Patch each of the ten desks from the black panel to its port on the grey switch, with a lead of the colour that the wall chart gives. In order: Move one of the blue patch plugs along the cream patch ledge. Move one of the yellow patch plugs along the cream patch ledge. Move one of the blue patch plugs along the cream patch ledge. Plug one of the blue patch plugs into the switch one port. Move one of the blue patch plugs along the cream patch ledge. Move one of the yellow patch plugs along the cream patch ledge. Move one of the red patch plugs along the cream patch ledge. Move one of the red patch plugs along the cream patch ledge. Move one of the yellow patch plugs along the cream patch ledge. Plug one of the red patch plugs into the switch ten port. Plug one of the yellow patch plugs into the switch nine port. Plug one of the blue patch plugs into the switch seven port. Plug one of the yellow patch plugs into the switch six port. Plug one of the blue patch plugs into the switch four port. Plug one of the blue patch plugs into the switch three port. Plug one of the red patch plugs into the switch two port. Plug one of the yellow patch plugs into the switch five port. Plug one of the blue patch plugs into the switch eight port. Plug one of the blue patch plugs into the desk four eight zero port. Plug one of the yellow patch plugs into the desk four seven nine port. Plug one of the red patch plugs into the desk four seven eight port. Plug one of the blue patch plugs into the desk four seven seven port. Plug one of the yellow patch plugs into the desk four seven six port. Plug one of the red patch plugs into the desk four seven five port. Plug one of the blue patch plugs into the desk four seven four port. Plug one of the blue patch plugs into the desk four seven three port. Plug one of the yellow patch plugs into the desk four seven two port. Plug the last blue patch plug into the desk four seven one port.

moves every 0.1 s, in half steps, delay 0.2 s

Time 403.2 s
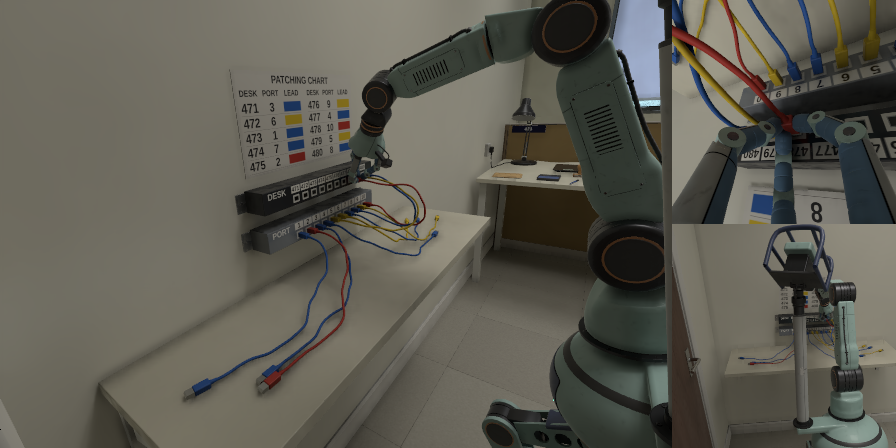C519 R513545485479584550403478495009t500489648i517508644m493503646e596475406

R504500498t500515493m501506501
Rt500517492m502506501
hold
hold
hold
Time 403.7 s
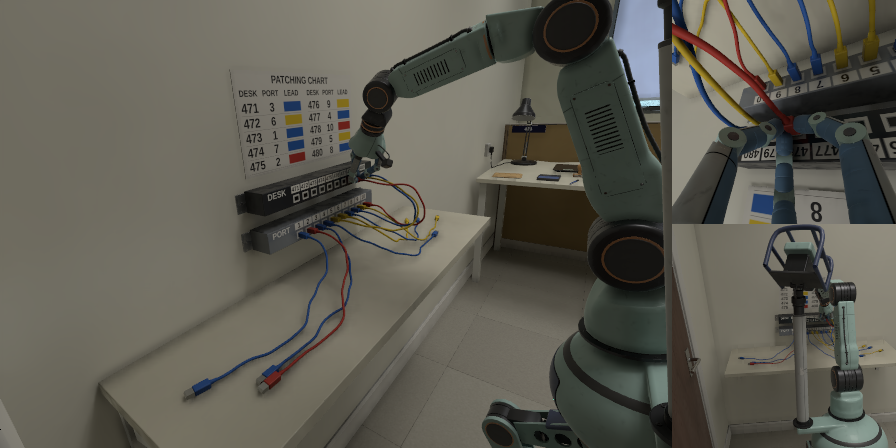C519 R513545485478584550403478495009t500492647i517510644m492505647e597475406

Rt500499500i502501499m501497499
Rt500498500i507504500m502495498
Ri509505499m503494497
Rt500500499i506504500
Rt500502499i500500501m502498499
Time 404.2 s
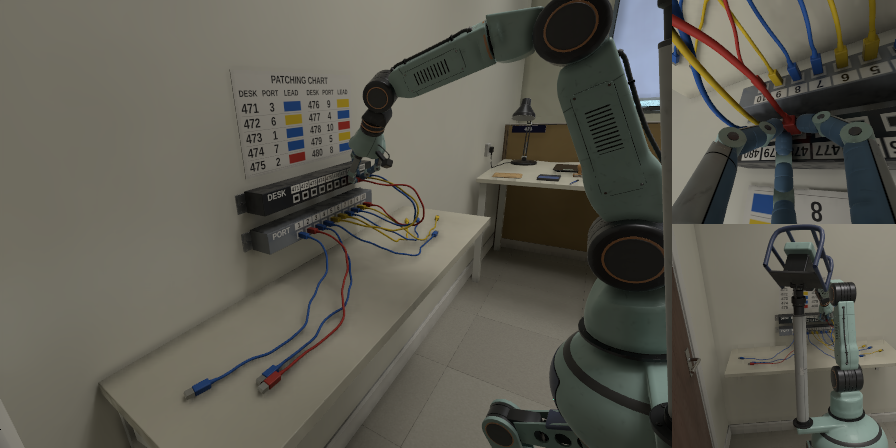C519 R513545485478584550403478495012t500490647i521513644m493503647e597475406

Ri496497501m501501500
Ri495497502m500502501
Rt500502500
Ri498498501
Rt500502499m500502500
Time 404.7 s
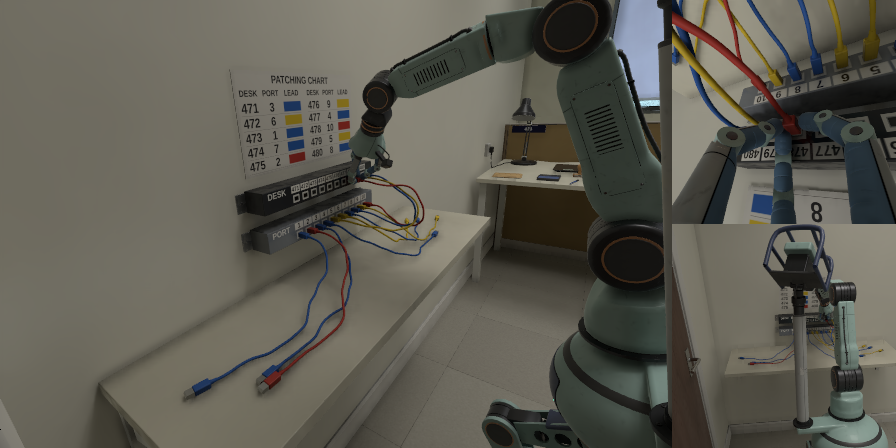C519 R513545485478584550403478495012t500491647i521513646m493503647e597475406

Rt500503499m501502500
Rt500504498
R502500499t500505498i499499500
R505498496499502503500m502501499
R512496492495502504500t500505498i498498499
R519500489488504512500
R526506488482508519500t500497501i499498499m500498500
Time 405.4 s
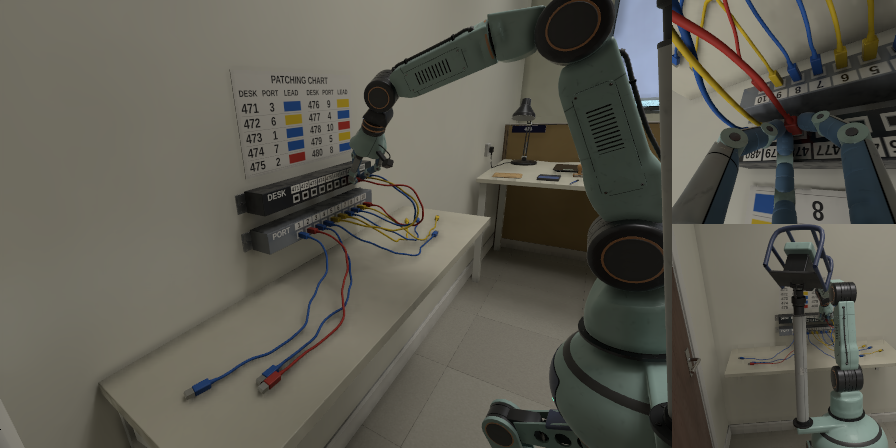C519 R514545485478584549403477496010t500493646i520513647m493506647e597475405

R520510491479506521500i499497499
R514514496476502520500t500498501i500499500
R507514501478500519500i500500501
R503516501481502517500i500501501
R498516496491506513500i500501500
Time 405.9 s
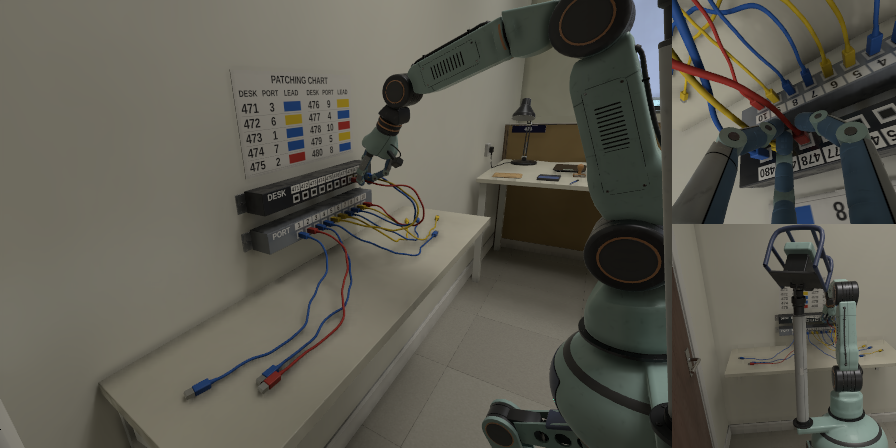C519 R518547482465587535408461506010t500491647i519510646m493505647e602473403

R495516494500508509500
R494512492502508505500
R497508493502506504500
R498504496
hold
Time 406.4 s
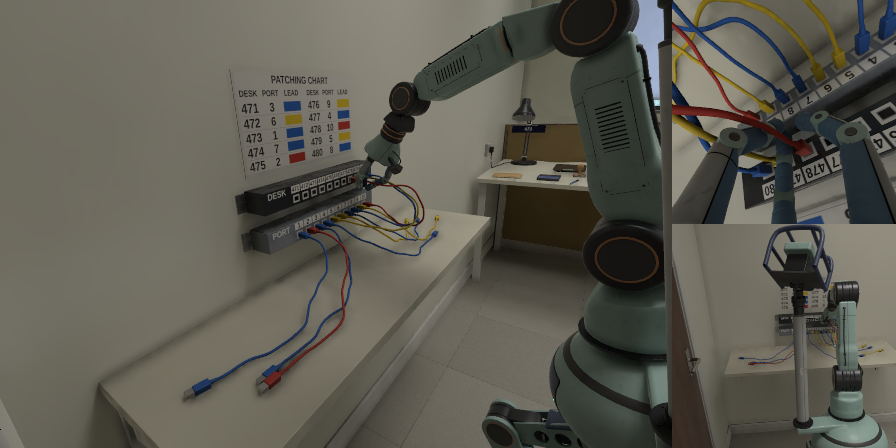C519 R517551481459585533413453513010t500492647i519511646m493505647e603473403

hold
Ri491495500
Ri487492496
Ri486492495
Ri486492493
Ri490494495
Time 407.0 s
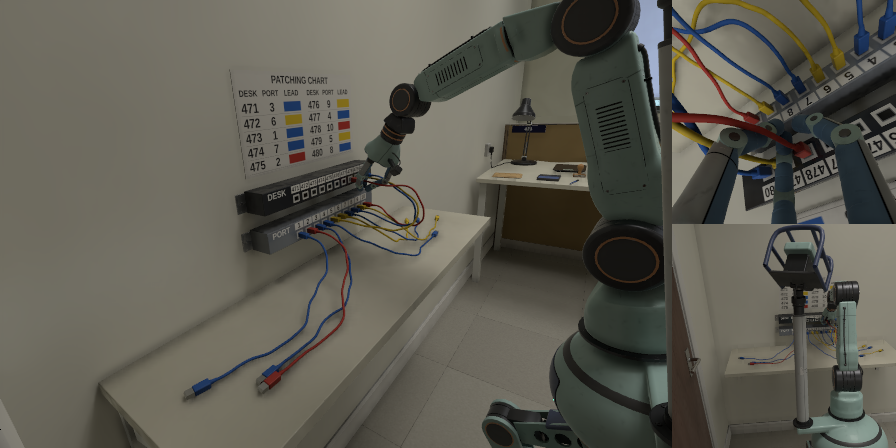C519 R517551481458585533413452513005t500492647i513507646m493505647e603473402

hold
Rt500501499
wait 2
R497494499
R493490499502500499500
R493490499
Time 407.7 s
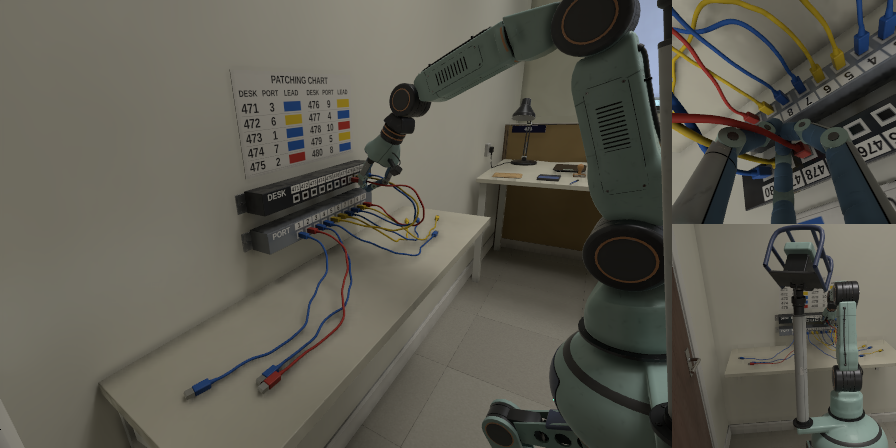C519 R517551481458585533413452513000t500490647i504502642m492504647e603473402

R496492500m503502499
R496492502m504504499
R496494502m505505498
Rm506507498
Rm507509499
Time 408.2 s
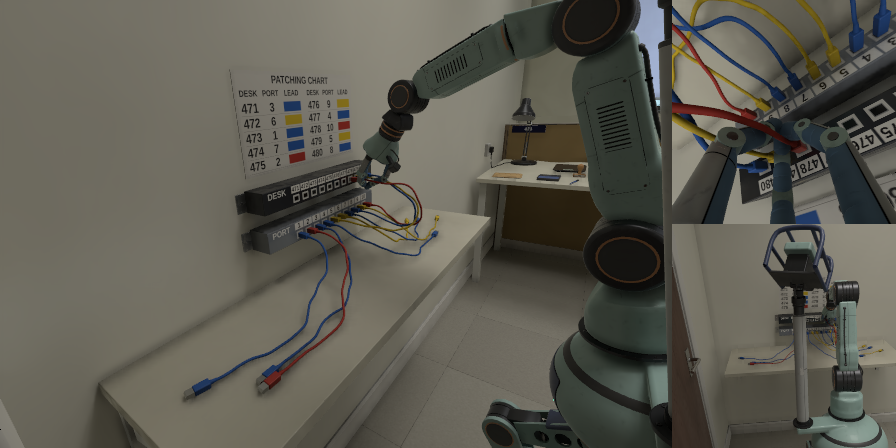C519 R516549480459585533413453513000t500490647i504501642m492502647e603473402

Rm507510499
Rm508512500
Rm508512500
Rm507513501
Rm505513501
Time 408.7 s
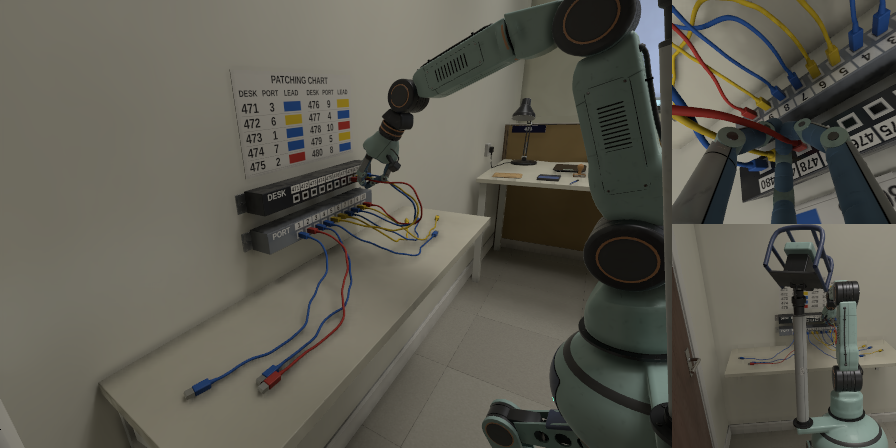C519 R517549480459585533413453513000t500490647i504501642m494503646e603473402

R494500501m504513500
R493500499m502513500
R490502498m501513499
Rm500514499
Rm500514500
R490500502m501514502
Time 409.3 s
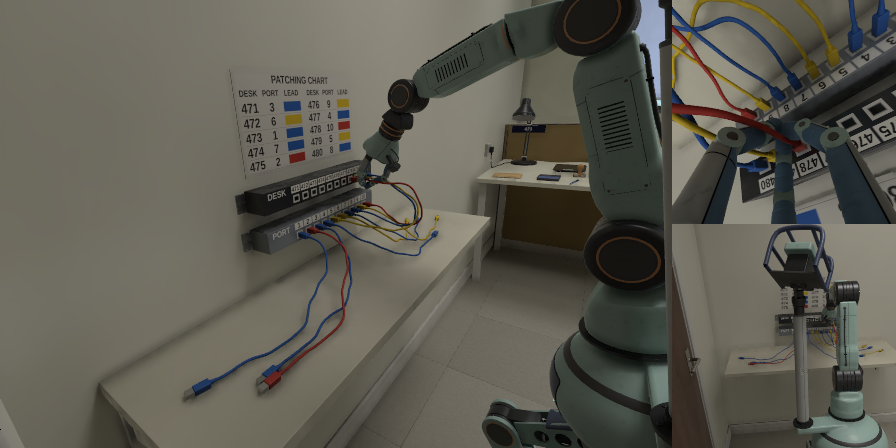C519 R516549480459585534413453514000t500490647i504501642m493504646e603473402

R488498503m503514503
R487500506m506512502
R487500506m508512501
R487502506m507514502
R490502507m505515502
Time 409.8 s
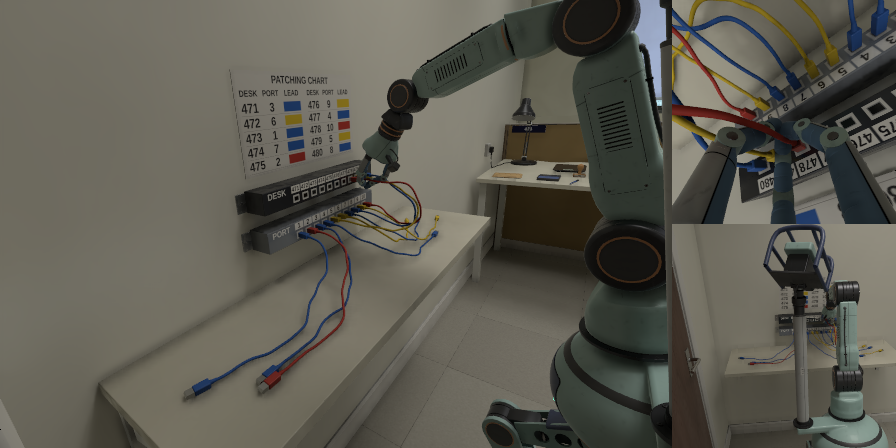C519 R516549480459585534413452514000t500489648i504500642m494502646e603473402

R491504509m502517503
R491504509m499518502
R491504509m496520502
R489504509m497519501
R487504510m496520502
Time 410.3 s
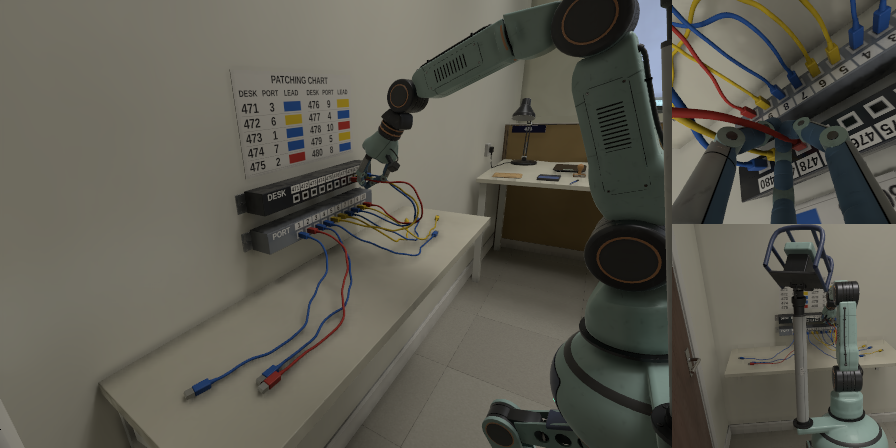C519 R516549481459585534413452513000t500489648i505500642m496502645e603473403

R486502508m493521504
R486502508m490523506
R484502509m492522506
hold
Rm495521505
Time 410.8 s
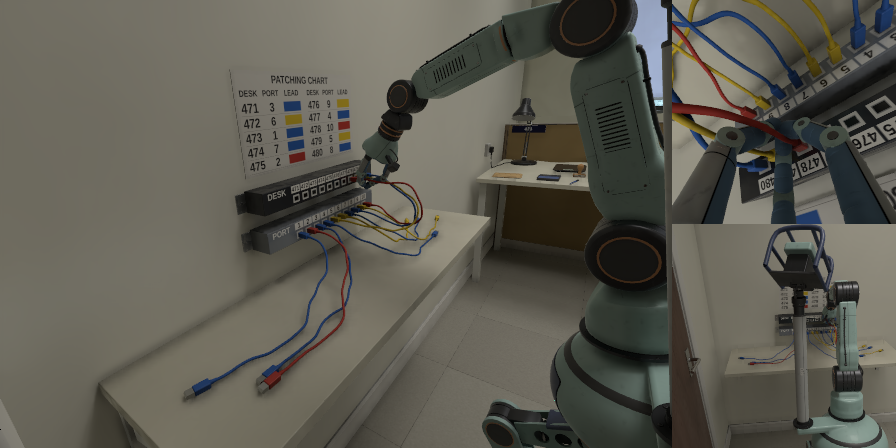C519 R516549481459585534413453513000t500489648i505500642m494502644e602473403

Rm496520505
Rm498519505
R487500506m499518504
Rm499518504
R487500506m499518504
R488502508
R486502508
Rm498519505
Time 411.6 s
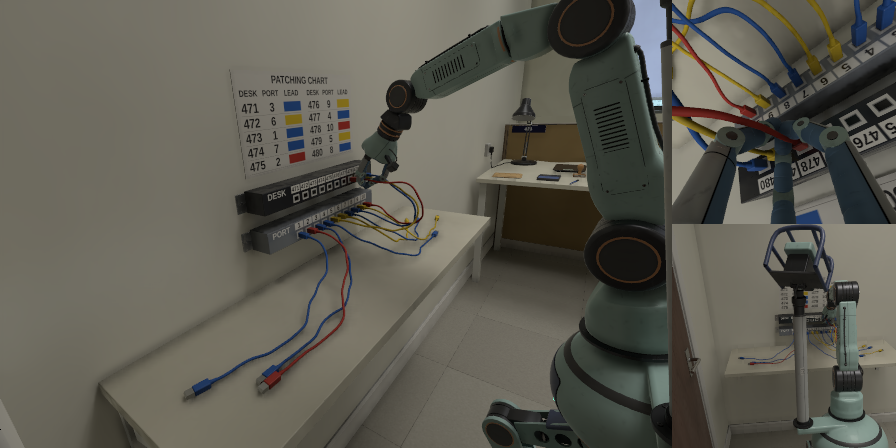C519 R516549482459585534413453513000t500489648i505500642m495502644e602473403

hold
Rm497519505
R486500504m495521505
Rm493522506
Rm491523506
Rm489524506
Ri503505503m490521506
Ri509508502m489522506
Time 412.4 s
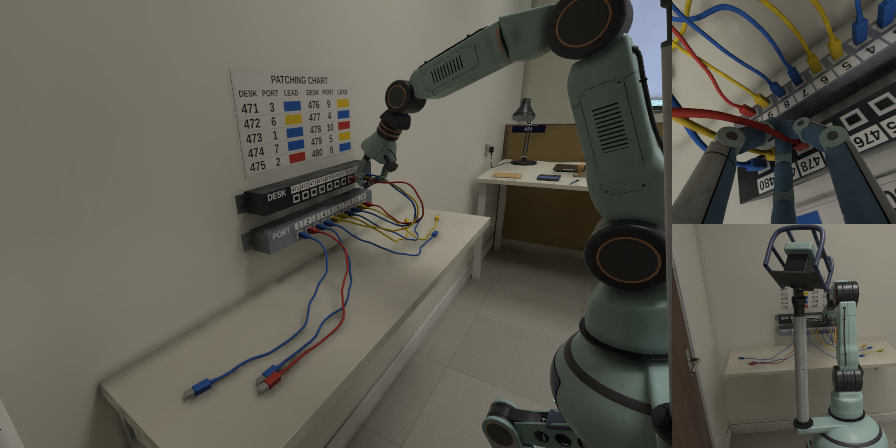C519 R515549482459585534413453513000t500489648i505500642m495502645e602474404

hold
Ri508507500m490522506
Ri511507502
Ri513508502m491523506
Ri510506502
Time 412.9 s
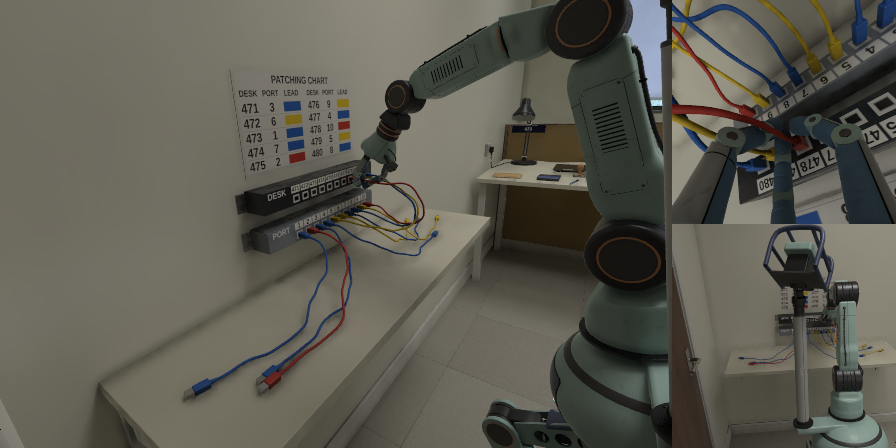C519 R515549482459585534413453513005t500490648i514508644m495502645e601474404

hold
hold
hold
R501500502
R513494501
R520472500
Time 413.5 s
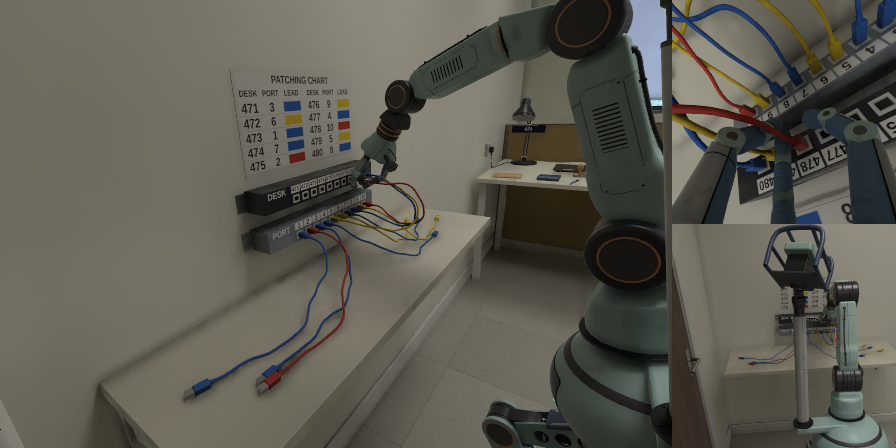C519 R515549482459585533413453513014t500490648i526515646m495502645e601474404

R518450501502502499500m492513505
R515436500499510498500m498500501
R520434500499520498500m504486497
R539456509499528498500m507485495
R561484518498532496500
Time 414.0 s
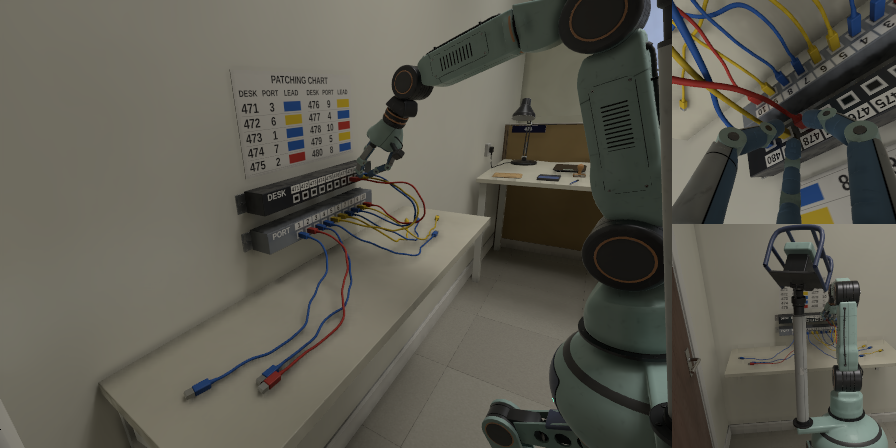C519 R520540482460585535413453516025t500492647i526515646m486520652e606472400

R571498525498534496500
R573498526498536496500
R573500526497536497500
R573502526497534499500
R571512525499536498500
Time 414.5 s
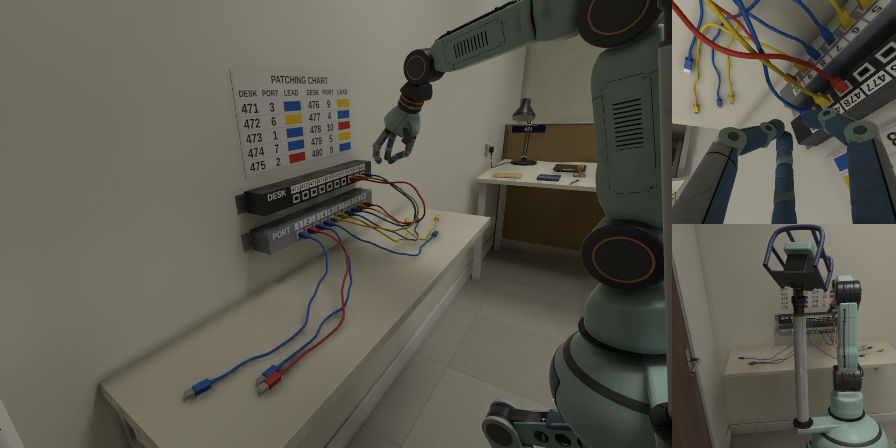C519 R536534487474586543421455542015t500492647i526515646m492505647e610471396

R564524524498536496500
R558538522497536497500
R556550521497536497500
R553554520498536496500
R549556517497534499500
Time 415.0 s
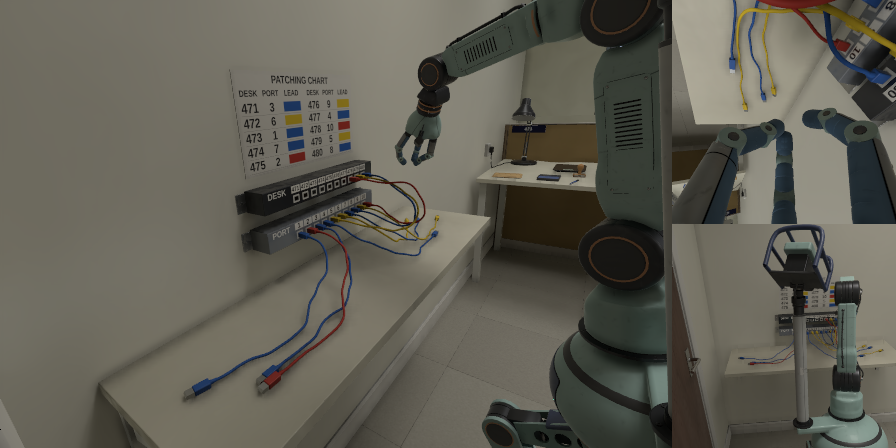C519 R555539494490588547439457567015t500492647i526515646m492505647e610470394

R549558517497534499500
R548558518497534499500
R542560516497534499500
R538564516497536499500
R533568514497536499500
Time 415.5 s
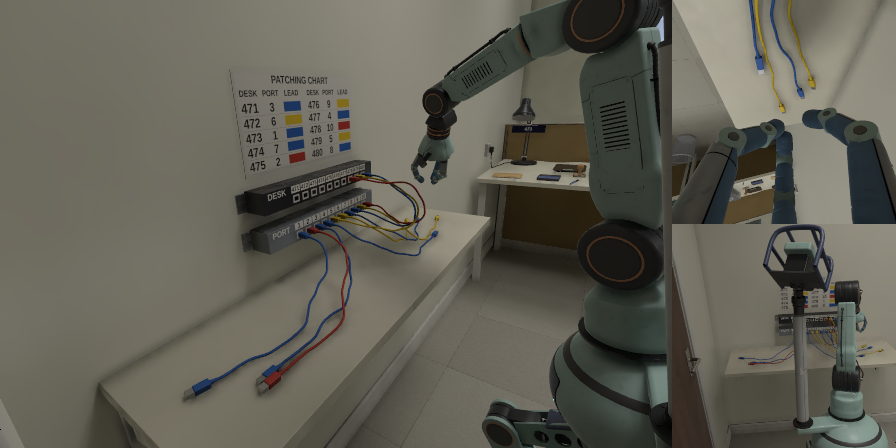C519 R569555499506589545464460584015t500492647i526515646m492505647e607472400

R526570510497534499500
R515572504498530501500
R504570500498524501500
R497556497
R495540498500504500500
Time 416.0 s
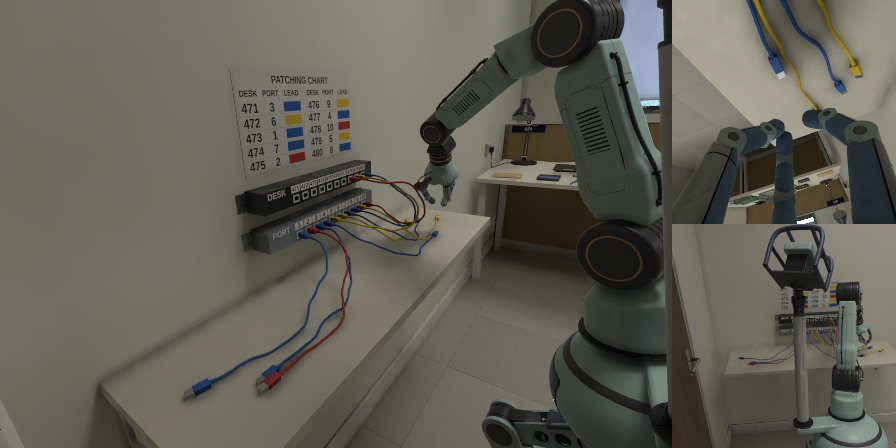C519 R578574502520590538493463593015t500492647i526515646m492505647e601476411

R498520496
hold
R500500500
hold
R500502500
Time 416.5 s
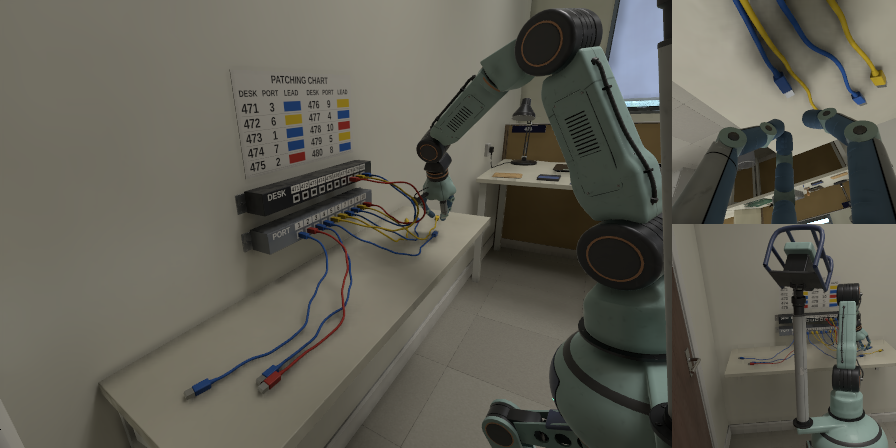C519 R577583502522590536498463593015t500492647i526515646m492505647e598478416

R497510497
R493522494498500501500
R490538492
R488548488496500502500
R491542489
R496532491
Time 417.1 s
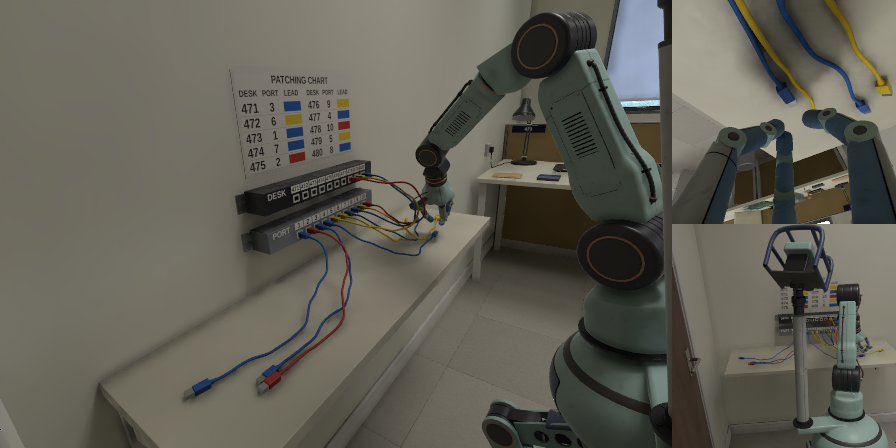C519 R576588501522591536498464593015t500492647i526515646m492505647e596479418

R503522492
R506516495
hold
R502502499
hold
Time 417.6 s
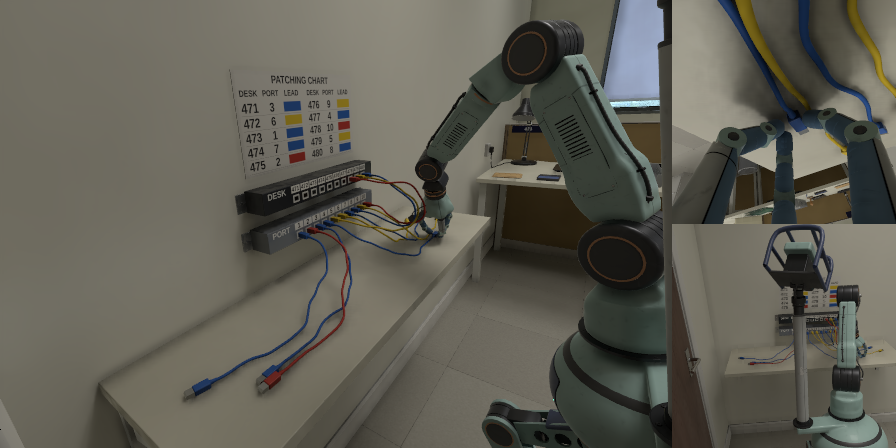C519 R575596498521591534499465594015t500492647i526515646m492505647e594481421

hold
Rt500499501
Ri491495500
Ri488493498
Ri484490493
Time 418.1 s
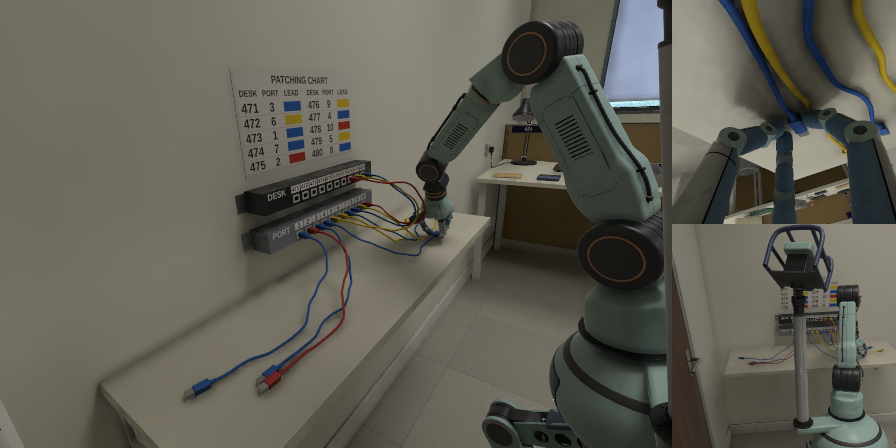C519 R575597498521591534499465594015t500492646i526515646m492505647e594481421

Ri483490491m501499499
Ri484490491m502499499
Ri484490491m504499499
Rt500500499i485489490m506500498
Rt500502499m507501498
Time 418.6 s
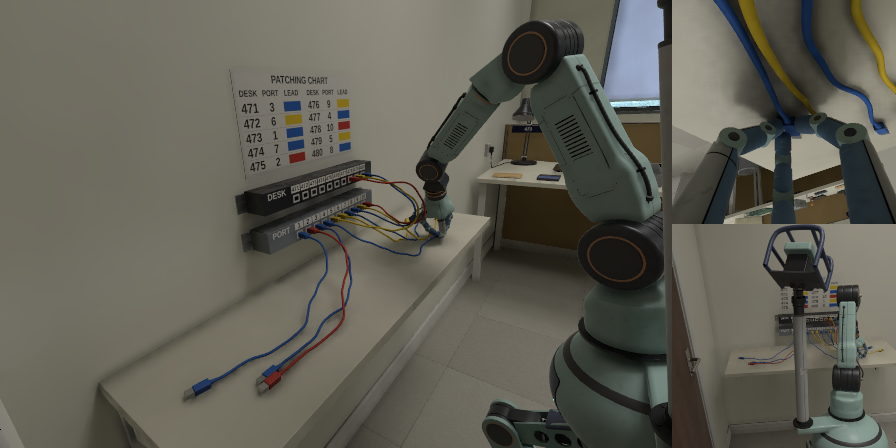C519 R575596498521591535499465594009t500491647i516511645m491503647e594481421

Rt500503498m508502497
Rt500505498m509503497
hold
hold
R500498500
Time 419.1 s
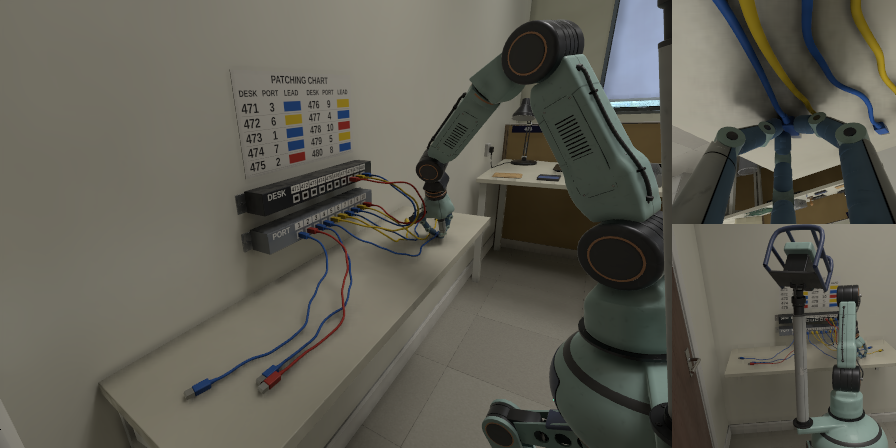C519 R575596498521591535499465594009t500490647i517510645m492503647e594481421

R501492502
R504478505
R508464507500498500500
R509446511500494500500
R511432510499488498500
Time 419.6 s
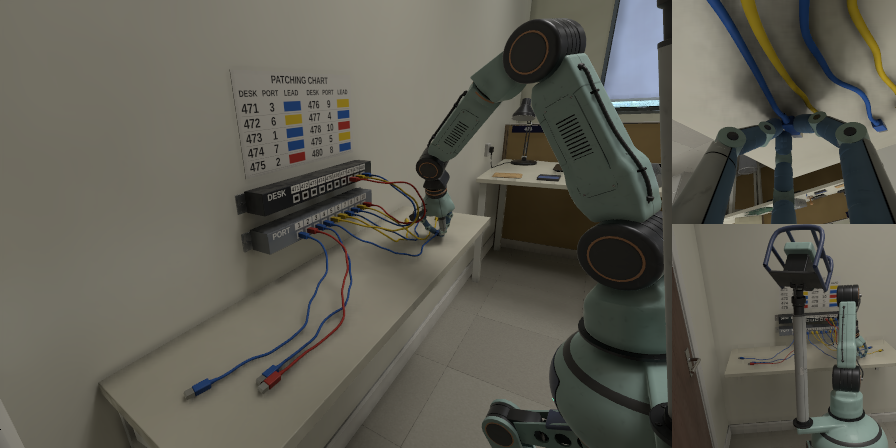C519 R576594499522591534499465594009t500490647i517509645m493504647e595480420

R511424504499480494500
R506422493499470492500
R499434470497466493500
R498450446498464490500
R493462431498464490500
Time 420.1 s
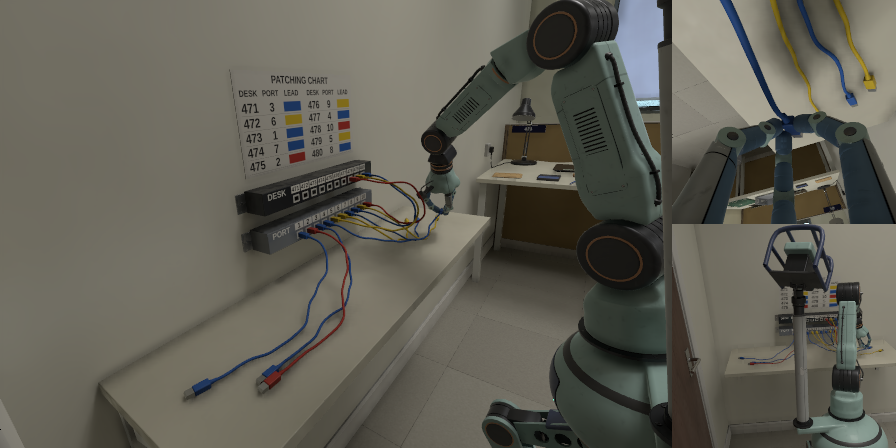C519 R578576500519591537483466592009t500490647i517509645m493504647e601475410

R489466424499464492500
R481466425499464492500
R473464431500466491500
R460458437500466491500
R453452445499466492500
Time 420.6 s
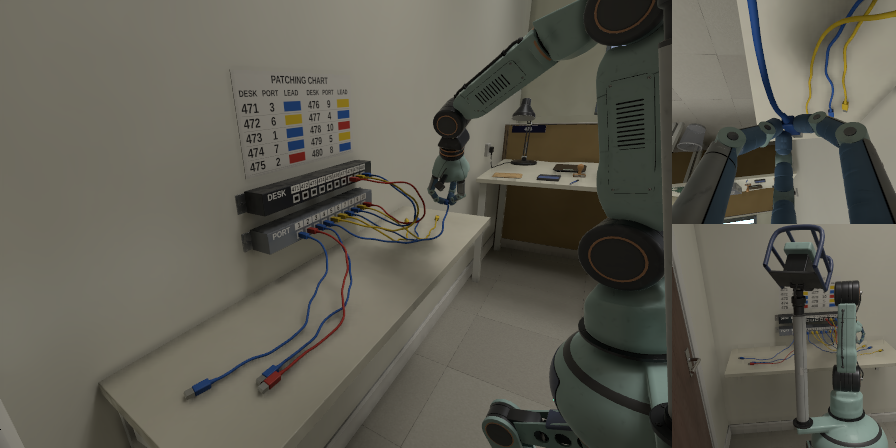C519 R575563480512590542446470579009t500490647i517509645m493504647e615470389

R448450449500464491500
R446450454501464493500
R441454463501464493500
R437458472503464492500
R432462485503464492500
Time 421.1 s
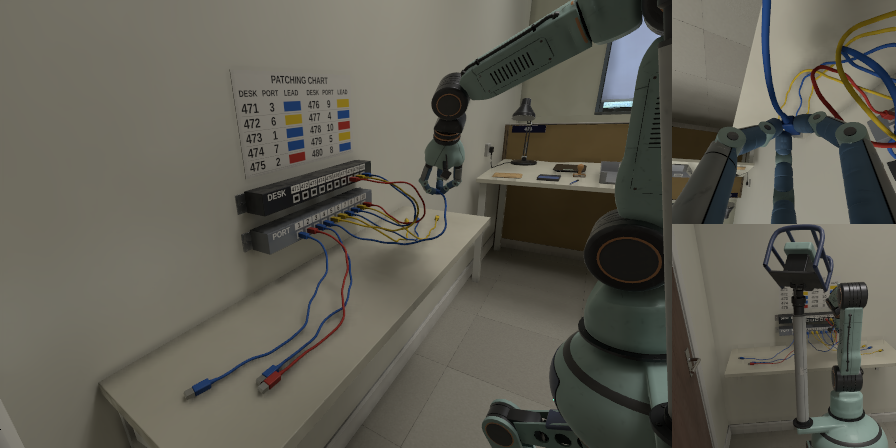C519 R563551467505588547424473559009t500490647i517509645m493504647e624469385

R428466497504464494500
R425470508504464494500
R422474518505464496500
R419476524506464495500
R419478530506464495500
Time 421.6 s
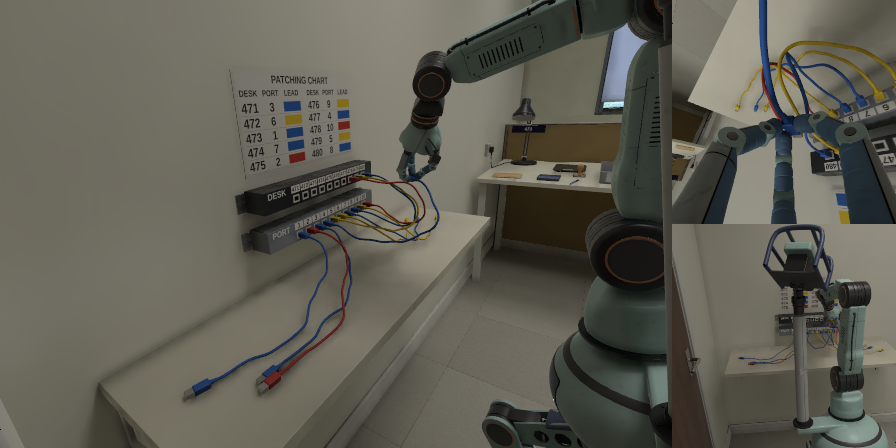C519 R544541463495587550407478529009t500490647i517509645m493504647e621469390

R418482533507466497500
R424488530508468499500
R436500524505474498500
R450514520504482498500
R464532518503490501500
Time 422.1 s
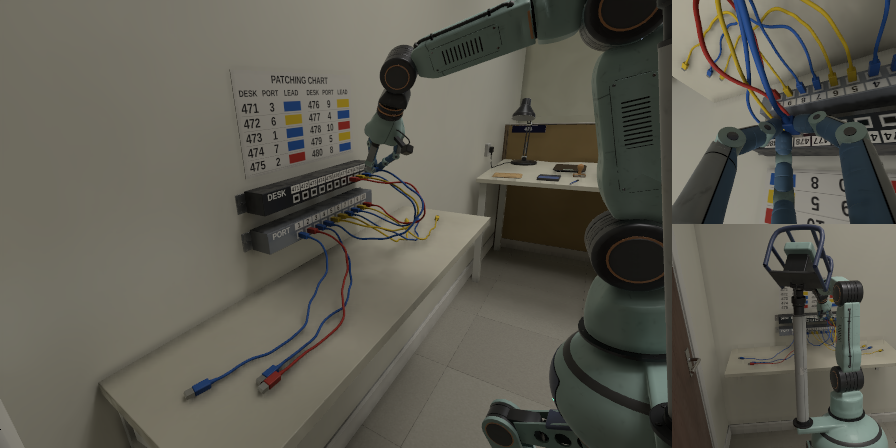C519 R522536471483584551402482496009t500490647i517509645m493504647e608471397

R478542514
R487538510501498502500
R492530506
R496516502
hold
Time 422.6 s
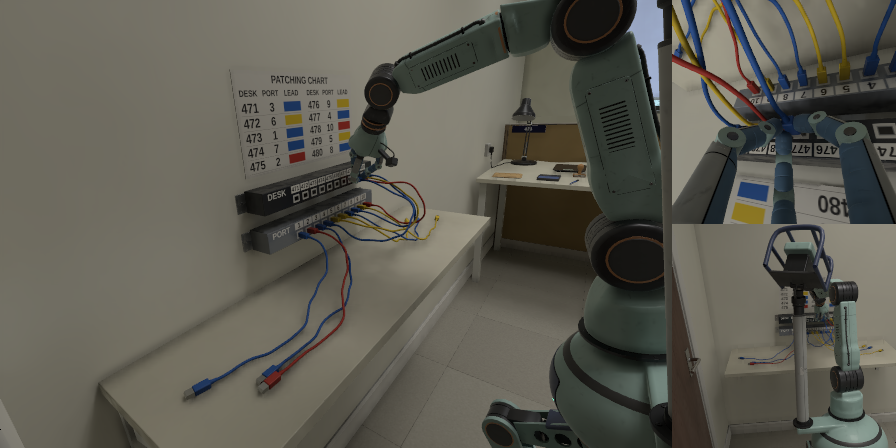C519 R512544476479583551402483487009t500490647i517509645m493504647e600474402

hold
hold
hold
hold
hold
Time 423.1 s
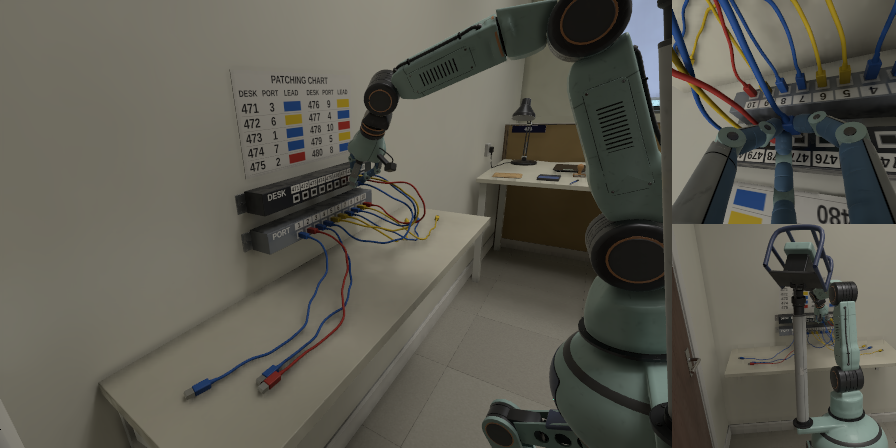C519 R512545476478583551402483486009t500490647i517509645m493504647e600474402

R495500504499504503500
R493498508497510503500
R489500509497510503500
R489500509499508503500
R490498507
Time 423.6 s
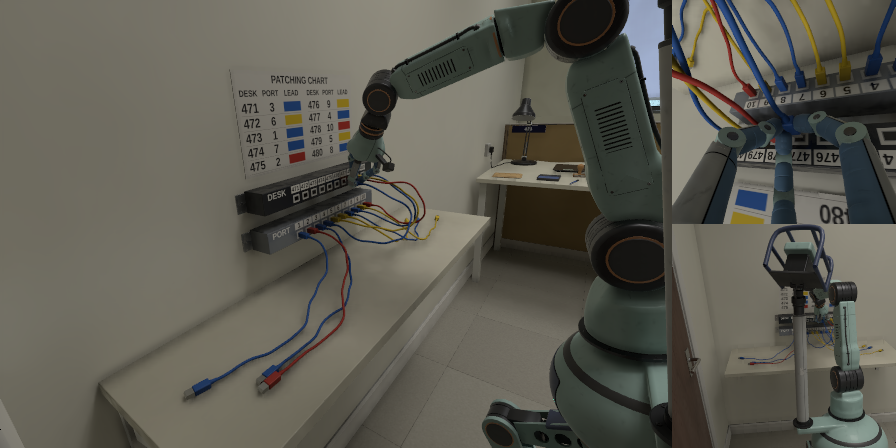C519 R511545477479583551402481490009t500490647i517509645m493504647e599474403

R494500505
R494500505
R494500505
R491500504
R491500504
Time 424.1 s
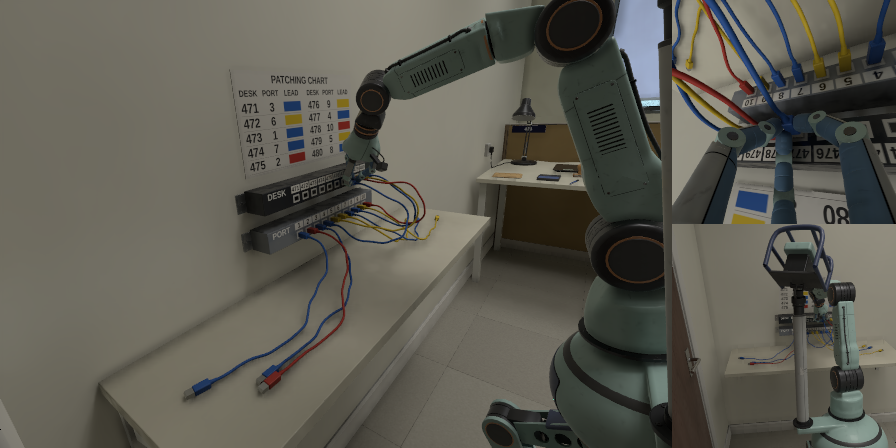C519 R509545478480583551402480494009t500490647i518508644m493504647e596475405

R491502504
R491502504
R493502503
hold
R496502500
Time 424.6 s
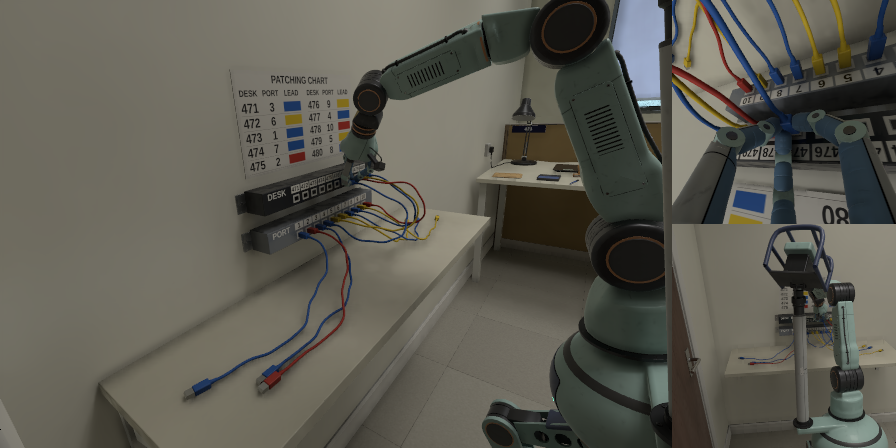C519 R508545479480584551402480494009t500489648i518507644m494503646e595476405

R501502497
Rt500504499m499502501
Rt500506498m499503501
Rt500509496m499504500
R500500500t500511495m500505500
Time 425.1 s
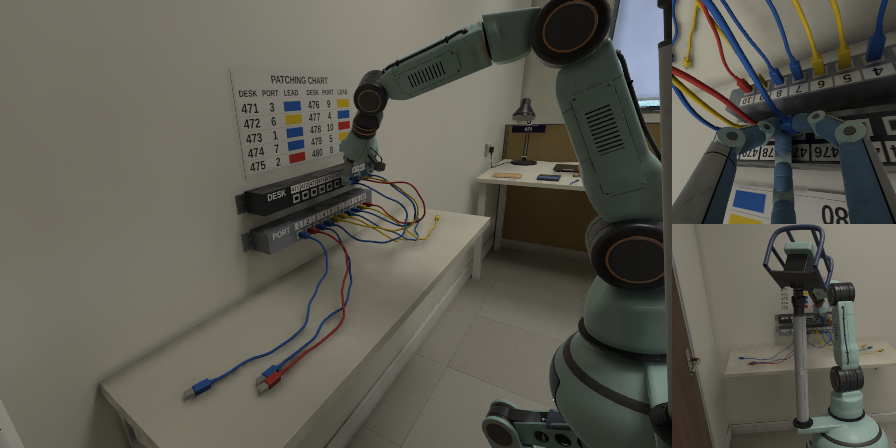C519 R508545479480583551402480494009t500489648i517508644m493503647e595476405

Rt500512493i502501499m501505500
Rt500513492i509504499m502505500
Rt500513492i509503498m503503501
Rt500509494i510502498m503501501
Rt500501500i504500500m503498501
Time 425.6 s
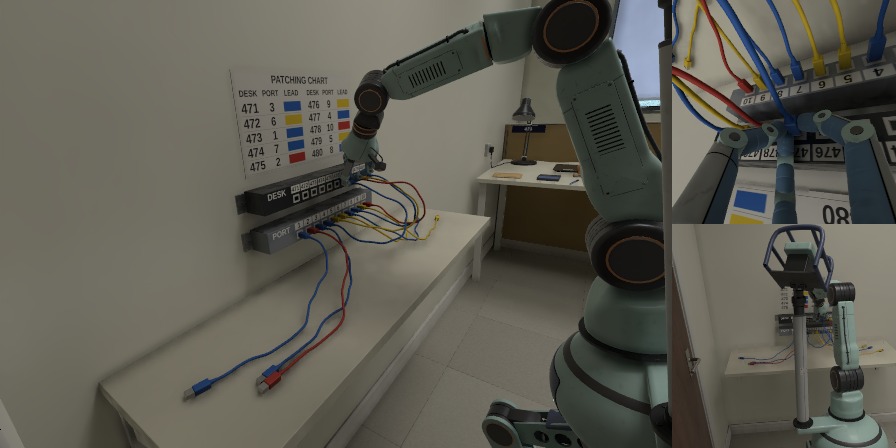C519 R508545479480583551402480494011t500497644i524512643m493507647e595476405

Rt500497502i497499501m503494499
Rt500496502i494498501m502493498
Rt500497502i494499502m500497498
Ri495499502m500499498
Ri497500503
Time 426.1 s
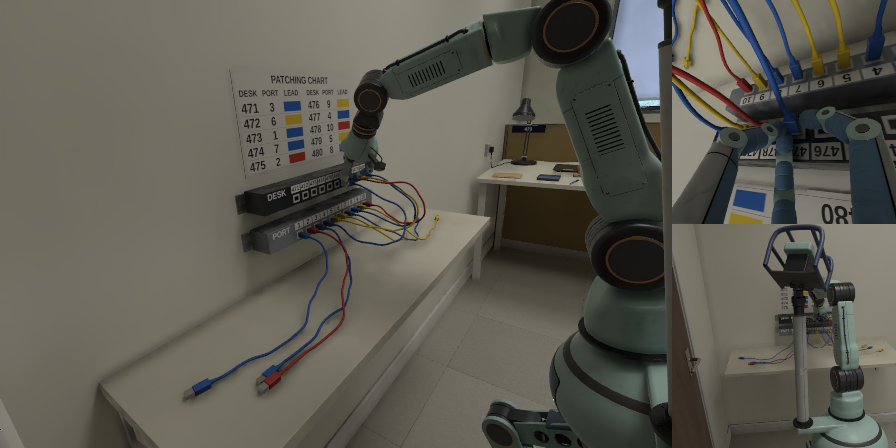C519 R508545479480583551402480494012t500493646i523512644m493504648e595476405

Rm501500499
Ri497500501
Ri496499501
Ri495498500
R507498497497502503500t500500499i495497499
R516496493494502507500i495497497
R524498489488506512500i497497496
